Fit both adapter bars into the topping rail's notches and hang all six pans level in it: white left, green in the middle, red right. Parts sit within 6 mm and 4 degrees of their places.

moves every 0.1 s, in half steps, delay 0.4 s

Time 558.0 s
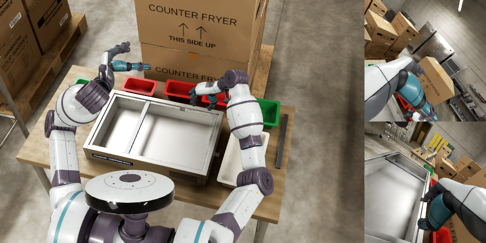C551 R514875575490599507407488536055t521520653i529596655m506594654e563866465 L452755529582521554556492418119t521513652i530370654m506370654e370834516

Rm501496475
Rm501499489
Rm500499495
hold
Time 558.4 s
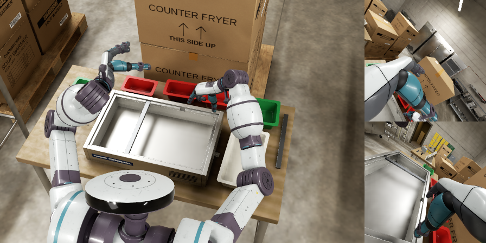C551 R514875575490599507407488536079t521491653i522627654m508555605e563866465 L452755529582521554556492418119t521513652i530370654m506370654e370834516

Re518484497
Re536466492
Re544454490
Re544450490
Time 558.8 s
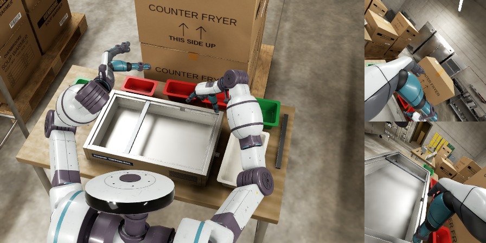C551 R514875575490599507407488536085t521487652i522629653m508554593e563866465 L452755529582521554556492418119t521513652i530370654m506370654e370834516

Re540450490
Re536448492
Re534446492
Re532446492
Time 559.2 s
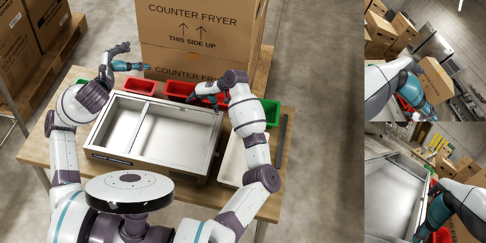C551 R514875575491599507407489536085t521487652i522629653m508554593e571857463 L453755529582520554556492418119t521513652i530370654m506370654e369834516

Re528446495
Re524444495
Re520444495
Re514458495
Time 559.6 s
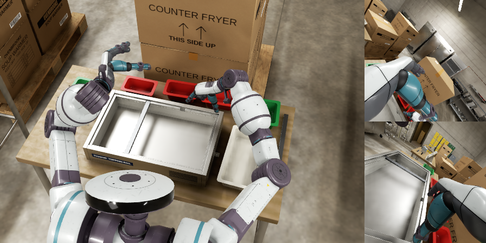C551 R514876575491599506407489536085t521487652i522629653m508554593e578847462 L452755529582521554556492418119t521513652i530370654m506370654e369834516

hold
hold
hold
R524500495502500500500t500506502i500498501
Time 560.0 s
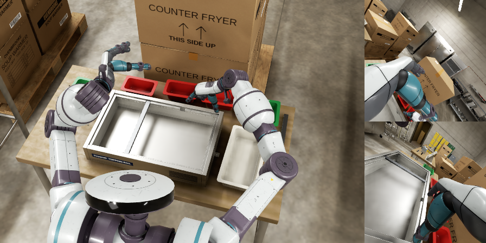C551 R514875575490599507407489536085t521487652i522629653m508554593e582836461 L452755529582520554556492418119t521513652i530370654m506370654e370834516

R550500490504498498500t500510501i499495501
R581500482506498496500t500512501i499492502e536498466
R599500477506498494500t500511500i500491501e544494458
R613500475508498494500t500510500i500490501e548494454
